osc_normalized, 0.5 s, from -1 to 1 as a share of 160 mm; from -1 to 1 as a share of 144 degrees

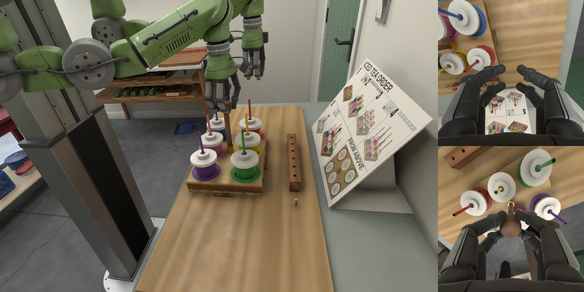R 430 42 224, 1 0 -100, -41 -91 -1, 12, tips 19 -14 146, 18 14 146, -18 16 146, -18 -17 146. L 500 253 246, 0 0 -100, 18 98 0, 18, tips 18 17 147, 18 -17 147, -18 -17 147, -18 18 147. Base. Camera 579 -597 524, -23 80 -55, 97 20 -12

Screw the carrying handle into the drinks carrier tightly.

[-0.004, -0.002, -0.001, -0.001, 0.001, -0.393, 1.00, 0.000, 0.000, 0.000, 0.000, 0.000, 0.000, 0.000, 0.000, 0.000, 0.000, 0.000, 0.000, 0.000, 0.000, 0.000, 0.000, 0.000, 0.000, 0.71, 0.000, 0.000, 0.000, 0.000, 0.000, 0.000, 0.000, 0.000, 0.000, 0.000, 0.000, 0.000, 0.000, 0.000, 0.000]
